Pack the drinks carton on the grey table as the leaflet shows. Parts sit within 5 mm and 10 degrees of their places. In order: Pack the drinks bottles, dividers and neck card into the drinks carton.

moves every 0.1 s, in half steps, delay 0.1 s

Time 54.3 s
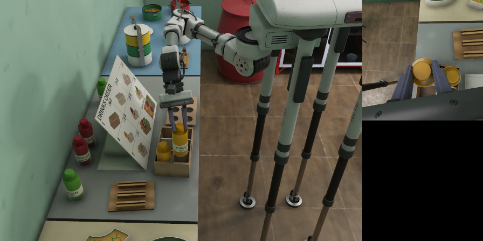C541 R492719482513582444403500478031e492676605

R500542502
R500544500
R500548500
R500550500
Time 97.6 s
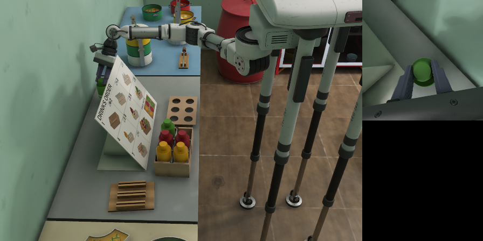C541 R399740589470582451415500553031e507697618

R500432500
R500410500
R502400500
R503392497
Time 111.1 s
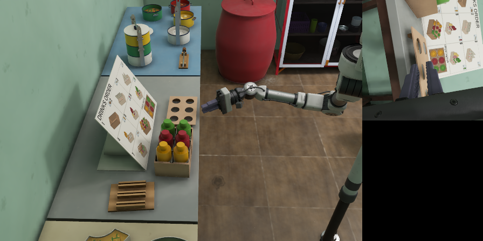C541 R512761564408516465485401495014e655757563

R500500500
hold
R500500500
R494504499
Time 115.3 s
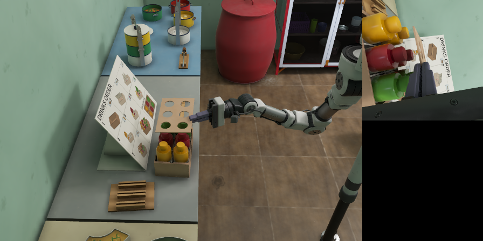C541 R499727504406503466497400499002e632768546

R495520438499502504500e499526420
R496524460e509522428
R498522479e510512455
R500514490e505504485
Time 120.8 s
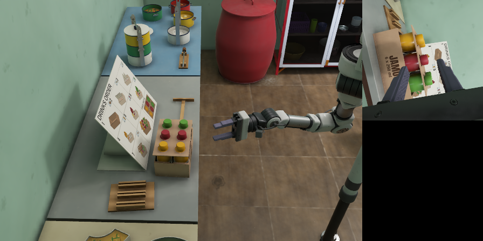C541 R522737499406499466501400500050e658766546

done
